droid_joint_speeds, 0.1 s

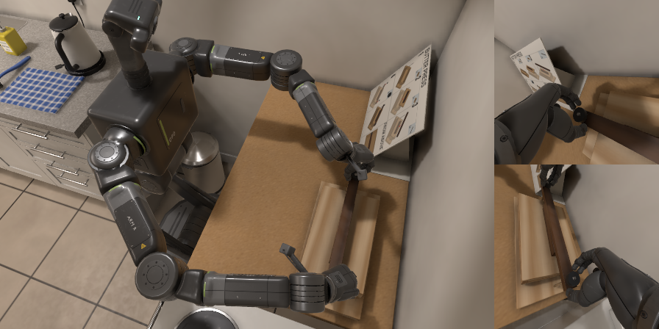R joints 82 43 -73 60 100 -65 -36, 623 -285 148, -1 0 -100, 67 74 0, 39, tips 15 20 124, 24 73 125, 6 74 125, -10 40 66, -21 39 60. L joints 91 7 -93 61 55 -94 101, 624 77 148, 0 0 -100, -68 -73 0, 39, tips 15 -20 124, 24 -74 125, 7 -73 125, -10 -41 66, -21 -39 59. Torso joints 318. Base. Camera 561 -573 1045, -25 53 -81, 94 34 -6

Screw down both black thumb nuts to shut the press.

[0.09, -0.47, 0.19, -1.01, 0.31, -0.80, -1.55, 0.80, 0.000, 0.034, 0.000, 0.004, -0.038, 0.000, 0.000, -0.034, 0.000, 0.000, 0.000, 0.000, 0.000, 0.000, 0.000, -0.05, -0.55, 0.12, -1.06, 0.03, -0.44, 0.54, 0.80, 0.000, -0.038, 0.000, 0.000, 0.034, 0.000, 0.000, 0.038, 0.000, 0.000, 0.000, 0.000, 0.000, 0.000, 0.000, 0.000, 0.000, 0.000, 0.00]
